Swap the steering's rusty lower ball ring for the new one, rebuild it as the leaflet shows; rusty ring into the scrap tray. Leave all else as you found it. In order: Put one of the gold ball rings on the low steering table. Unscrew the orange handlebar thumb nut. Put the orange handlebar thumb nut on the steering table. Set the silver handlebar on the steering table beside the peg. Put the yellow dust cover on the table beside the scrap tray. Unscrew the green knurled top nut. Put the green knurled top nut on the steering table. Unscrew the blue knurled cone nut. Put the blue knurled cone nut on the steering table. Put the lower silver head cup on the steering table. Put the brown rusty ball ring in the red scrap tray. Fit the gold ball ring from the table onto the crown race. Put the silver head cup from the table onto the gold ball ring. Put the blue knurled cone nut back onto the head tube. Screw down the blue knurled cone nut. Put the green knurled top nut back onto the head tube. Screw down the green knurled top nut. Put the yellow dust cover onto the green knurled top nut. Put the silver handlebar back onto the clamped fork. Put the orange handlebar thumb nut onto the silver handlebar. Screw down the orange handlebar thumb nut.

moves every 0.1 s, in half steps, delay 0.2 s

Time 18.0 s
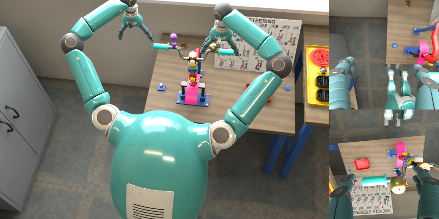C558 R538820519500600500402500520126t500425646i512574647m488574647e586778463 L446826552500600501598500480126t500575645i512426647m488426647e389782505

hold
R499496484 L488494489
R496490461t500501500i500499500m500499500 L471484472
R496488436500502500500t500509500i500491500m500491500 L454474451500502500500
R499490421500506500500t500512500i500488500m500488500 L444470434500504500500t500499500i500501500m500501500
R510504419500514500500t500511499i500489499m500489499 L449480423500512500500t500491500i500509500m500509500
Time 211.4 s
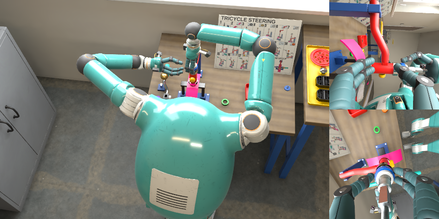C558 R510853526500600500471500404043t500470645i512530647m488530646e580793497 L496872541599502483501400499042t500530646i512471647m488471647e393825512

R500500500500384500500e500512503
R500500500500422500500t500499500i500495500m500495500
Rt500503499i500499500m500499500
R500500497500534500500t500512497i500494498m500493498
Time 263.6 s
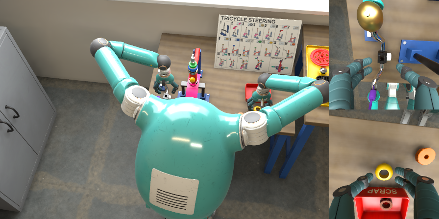C558 R592920506500600500400500502048t500467646i512532647m488532647e634818460 L476905529500600500599500483053t500536646i512465647m488466647e409814525

R500504500500502500500t500505500i500494500m500495500
Rt500505500i500494500m500495500
R500502500500498500500t500503499i500497499m500498499
Rt500506499i500495499m500496499
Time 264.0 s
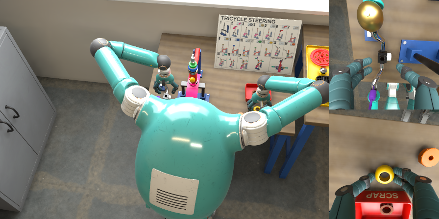C558 R592922506500600500400500503038t500472646i512527647m488527647e633820460 L476905528500600500599500483053t500536646i512465647m488466647e409814525

Rt500509497i500492498m500494498
Rt500510497m500493498
Ri500491498m500492498
Rt500508498m500493499
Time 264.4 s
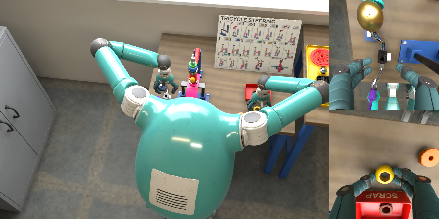C558 R592922506499600500400499502035t500474645i512526647m488526646e633820460 L476905528500600500599500483053t500536646i512465647m488466647e409814525

Rt500509498
hold
hold
R500470500
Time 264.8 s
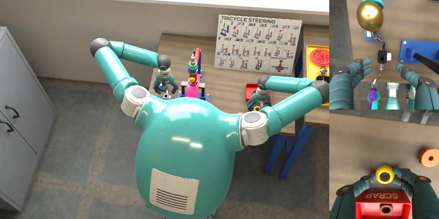C558 R592922506499600500400499502035t500474645i512526647m488525646e633820460 L476905528500600500599500483053t500536646i512465647m488466647e409814525

R499438502
R492410504t500506499i500494499m500495499
R488398504e507442483
R484392506t500507498i500493499e502442487 Le502494501
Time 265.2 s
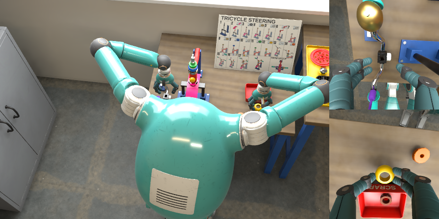C558 R592913506500600500400500502035t500474645i512526647m488525646e634816458 L476905528500600500599500483053t500536646i512465647m488466647e409814525

R483392507t500509497i500493498e501450488
R483390507t500510497i500492498m500494498e499454487
R484392506m500493498e495452489
R483392507i500491498
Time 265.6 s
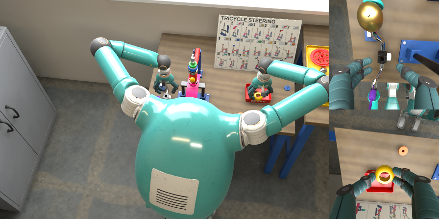C558 R588889507500600500400500502035t500474645i512526647m488525646e635804455 L476905528500600500599500483053t500536646i512465647m488466647e409813525

R481392506
R479392510
R475396512
R462400515t500508498i500493498m500495499e478460521
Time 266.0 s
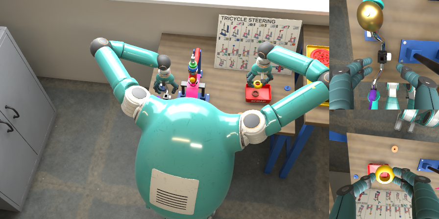C558 R585864508500600500400500501034t500474645i512526647m488525646e634795453 L476905528500600500599500483053t500536646i512465647m488466647e409814525

R449406518t500507498e467454533
R434418525t500506498i500494498m500496499
R422432528500502500500
R412444531i500494499
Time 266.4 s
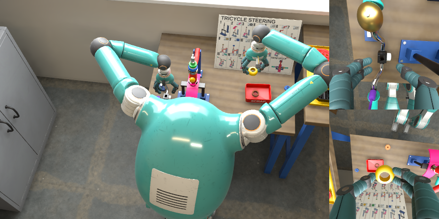C558 R575843511500600500400500501035t500474645i512526647m488525646e629786457 L476905528500600500599500483053t500536646i512465647m488466647e409813525

R407454532
R403460534e425472562
R400466535e418472558
R400474535e413478554
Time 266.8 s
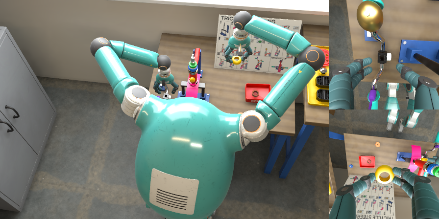C558 R555831518500600500400500502035t500473645i512526647m488525646e616779471 L476905528500600500599500483053t500536646i512465647m488466647e409813525

R397482535e411486550
R397492535e408494548
R400502535e408500541
R416506529t500508498i500493498m500495499e422504531
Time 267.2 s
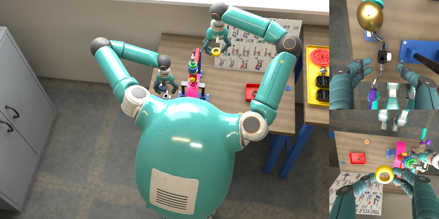C558 R532825526500600500400500502035t500473645i512526647m488525646e597774483 L476905528500600500599500483053t500536646i512465647m488466647e409813525

R438506522t500509498i500492498m500494499e443504519
R469502513t500508498i500493498m500495499
R492502504t500507498i500494498m500496499
Ri500494499
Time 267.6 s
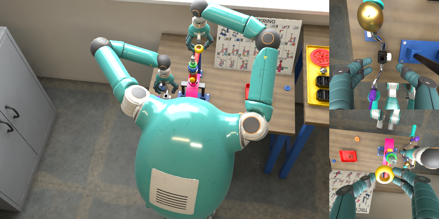C558 R516826531500600500400500502035t500474645i512526647m488525646e579775490 L476905529500600500599500483053t500536646i512465647m488466647e409813525

hold
hold
hold
hold
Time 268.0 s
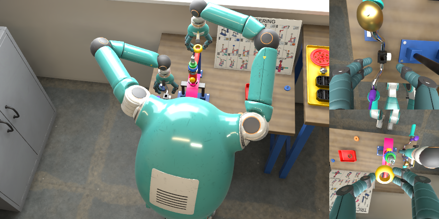C558 R516826532500600500400500502035t500474645i512526647m488525646e578775490 L476905528500600500599500483053t500536646i512465647m488466647e409813525

R486500485
R472502473
R472506473
R480512479
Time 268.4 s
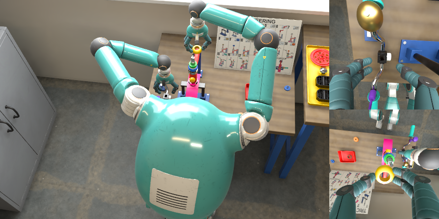C558 R514827530500600500400500502035t500474645i512526647m488525646e578775490 L476905529500600500599500483053t500536646i512465647m488466647e409813525

R489522488
R495532497
R500538500
R502540501
